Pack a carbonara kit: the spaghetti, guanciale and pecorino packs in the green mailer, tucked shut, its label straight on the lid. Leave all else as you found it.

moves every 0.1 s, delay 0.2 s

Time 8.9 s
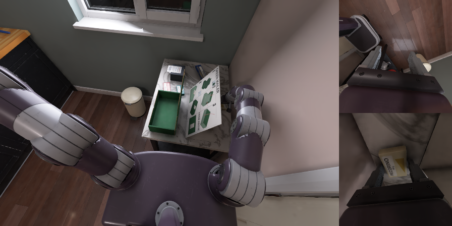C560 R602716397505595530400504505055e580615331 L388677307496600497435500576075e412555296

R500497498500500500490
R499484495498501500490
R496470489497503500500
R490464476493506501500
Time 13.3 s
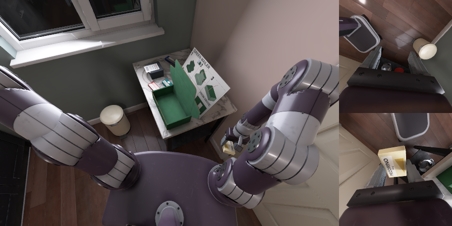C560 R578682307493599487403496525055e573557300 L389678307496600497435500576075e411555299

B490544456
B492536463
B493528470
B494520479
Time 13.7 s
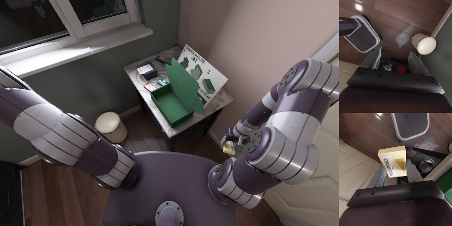C560 R579682307493599487403496525055e576558302 L389678308496600497435500576075e414555297

B497512488
B499505495
B502506493
B505513484
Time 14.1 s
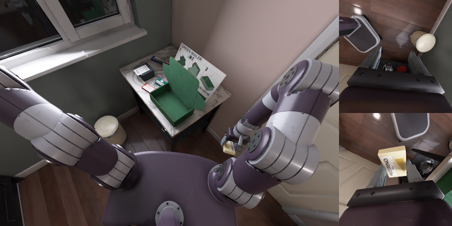C560 R579682307493599487403496525055e576558302 L389678307496600497435500576075e414555297

B508522474
B511531465
B514539456
B517545448
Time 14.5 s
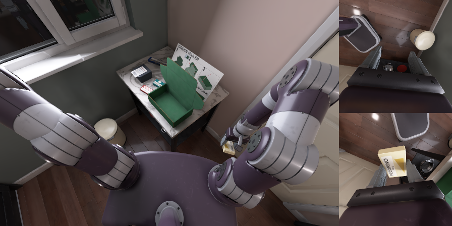C560 R577683308492599487403496525055e573558302 L387677307496600497435499576075e411555297

B519550441
B521555435
B523558430
B525562426
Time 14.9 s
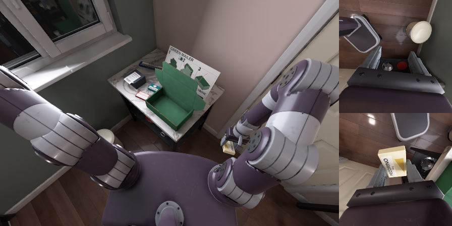C560 R578682307493599487403496525055e573558301 L388677307496600497435500576075e410555301

B526565424
B526564424
B526564423
B525564424
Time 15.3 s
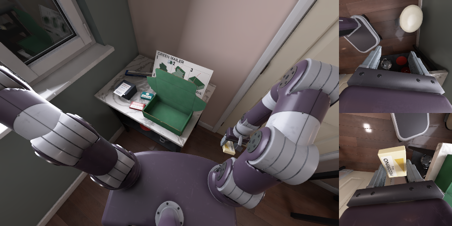C560 R578682307493599487403496525055e573558301 L388678307496600497435500576075e411555301

B524561429
B523558432
B520553437
B518548443
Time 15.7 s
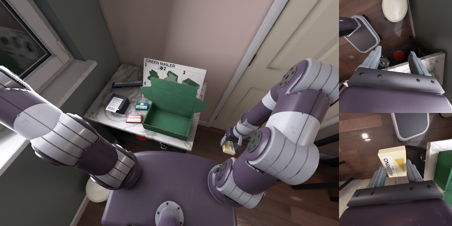C560 R578682307493599487403496525055e575557302 L388678307496600497435500576075e413555297

B516542451
B513535459
B510527468
B507519477
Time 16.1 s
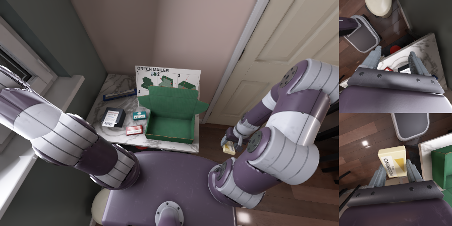C560 R579682307493599487403496525055e576558301 L389678307496600497435500576075e414555296

B504512486
hold
hold
hold
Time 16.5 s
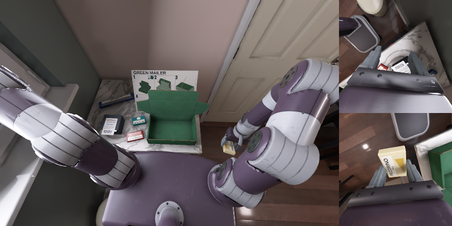C560 R579682307493599487403496525055e576558301 L389678307496600496435500576075e414555296

hold
hold
R491500504501493502500 L503503522501503500500
R482501507502485503500 L508506544502505500500
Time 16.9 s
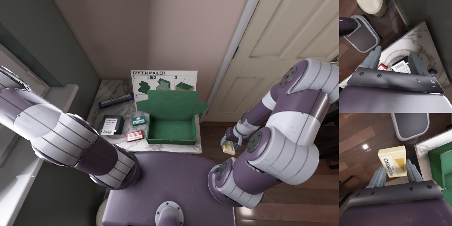C560 R578682307493599487403496525055e574558302 L388677307496600497435500576075e412555297

R479502509503482504500 L510508554503506501500
R479502510503482505500 L510508554503506501500
R479502509502482505500 L510507553504506500500
R479501508501483505500 L510507553504506500500
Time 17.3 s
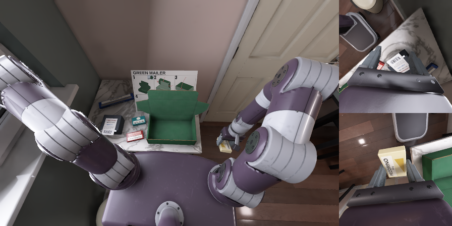C560 R571683310491599488400492504055e569558304 L391680325495600499440497580075e416559309

R480501508501483505500 L510507552504506500500
R480501508502483505500 L510507552504506500500
R479501508503483505500 L509508553504506501500
R479501508503483505500 L507509553504506501500
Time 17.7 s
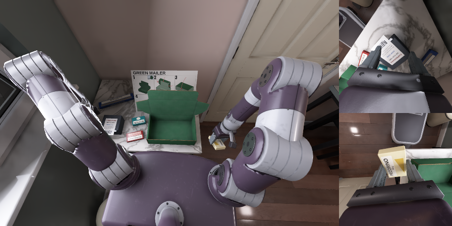C560 R562684314489598487403486478055e563560307 L395684348495600504448494585075e419566321

R480502508504482505500 L506510553504506500500
R480502509504482505500 L504511552504506500500
R479501509504482505500 L503513552504506501500
R479501509503483505500 L502514552504506501500
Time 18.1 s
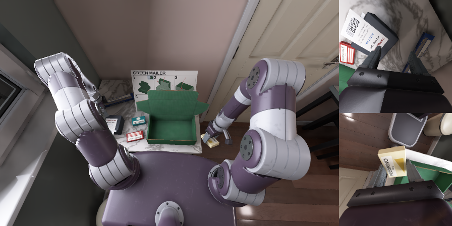C560 R552685318486598488414482453055e557562308 L398689371494600508455490589075e422577331

R480501508503483504500 L500514552504506500500
R481501507502484504500 L500513547504506500500
R488500504501490503500 L500508529503504501500
L500502510
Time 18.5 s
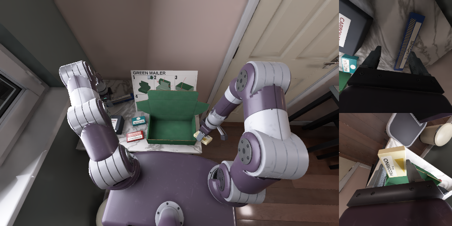C560 R544686322484598488428480434055e553563308 L398694391495599512462487592075e423589338

hold
hold
L501499499
hold
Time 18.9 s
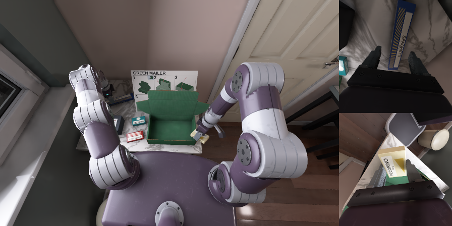C560 R541686323482598487434479428055e551564308 L398697398495599514466485593075e424595341

R500500500 L501500500
hold
L500499499
R501499499
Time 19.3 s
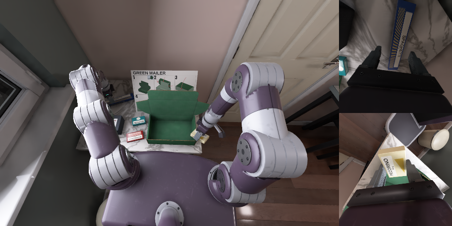C560 R541687323482598487434479428055e551564309 L398697398495599514466485593075e424596341

hold
hold
R493499503503493502500 L507516509
R485499506506487504500 L511533518
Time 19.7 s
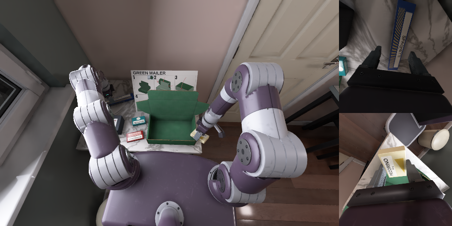C560 R541686323482598487434479428055e551564309 L398697398495599515466485593075e424596341

R482499508507485504500 L509536517
R482499509507485504500 L505530510
R482499507507485505500 L502525505
R482499506507486505500 L500521503
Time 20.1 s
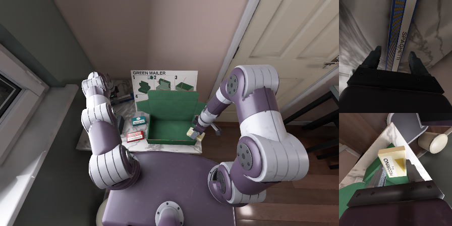C560 R535687326480598492449483416055e548564307 L401710404495599514466485593075e426610344

R482501507507485504500 L500513502
R482503508507485504500 L501504501501500500460
R482505508507485505500 L501501500501500500460
R482508508507485505500 L501500500501500500460
